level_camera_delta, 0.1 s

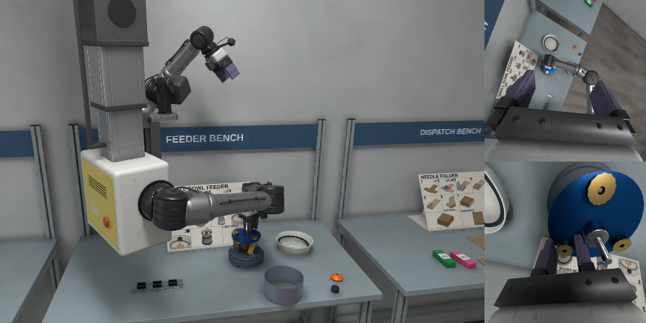R 51 781 1557, 0 100 0, -75 0 -66, 31. L -49 118 1525, 59 80 8, 40 -20 -90, 94. Base. Camera 922, 0 29 96, 100 -2 0

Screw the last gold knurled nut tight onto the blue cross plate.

R500499500500445500500 B500500500
